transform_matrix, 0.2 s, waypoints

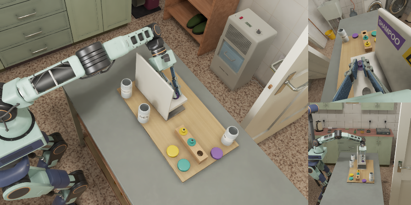R 666 -189 135, 4 -74 -67, -100 -6 0, 16. Base. Camera 110 -702 1142, 36 42 -83, 83 -55 8
matrix: 0.039 -0.998 0.044 0.666 -0.670 -0.058 -0.740 -0.189 0.742 0.000 -0.671 0.135; gripper: 0.016
base: 0.000 0.000 0.000

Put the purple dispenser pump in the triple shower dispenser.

matrix: 0.049 -0.997 0.056 0.666 -0.672 -0.074 -0.737 -0.189 0.739 -0.001 -0.674 0.113; gripper: 0.000
